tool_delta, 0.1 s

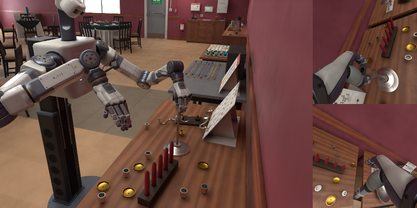R -136 395 757, 0 100 0, 78 0 -62, 96, tips 15 -12 123, 21 106 124, 4 106 125, -13 107 122, -28 104 102. L 128 520 1131, 0 100 0, -36 0 93, 31, tips 15 -22 124, 24 -68 125, 6 -68 125, -10 -43 56, -22 -42 51. Base. Camera 769, 1 40 92, 100 -2 0

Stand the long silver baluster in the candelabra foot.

R500500500t500500500i500500500m500500500r500500500l500500500 L500500512500505500485t500486497i499506498m500507497r500500500l500500500 B500500500
